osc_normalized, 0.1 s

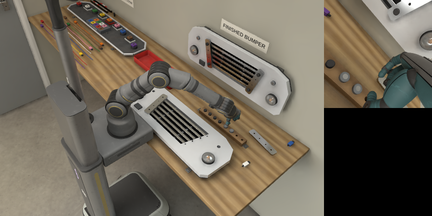R 493 -314 102, 0 0 -100, 100 1 0, 18, tips 13 18 91, 14 61 91, 5 36 63. Base. Camera -377 -866 1162, 44 56 -70, 78 -62 0

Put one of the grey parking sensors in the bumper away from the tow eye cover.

[0.021, -0.002, -0.076, 0.000, 0.000, 0.000, 0.53, 0.000, 0.000, 0.000, 0.000, 0.000, 0.000, 0.000, 0.000, 0.000, 0.000, 0.000, 0.000]
